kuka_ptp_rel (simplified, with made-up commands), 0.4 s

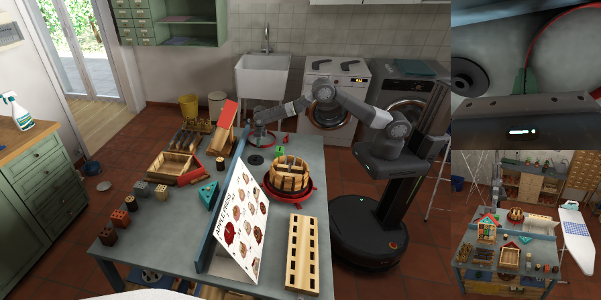R joints 14 71 41 0 67 9, 730 -235 25, 0 0 -100, -39 -92 0, 2. Torso joints 467. Base. Camera 1013 1096 979, -4 -81 -59, -100 8 -4

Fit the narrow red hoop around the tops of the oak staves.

PTP_REL {A1 0.01, A2 -0.84, A3 0.07, A4 0.00, A5 0.76, A6 -0.01}
GRIP(0.0)
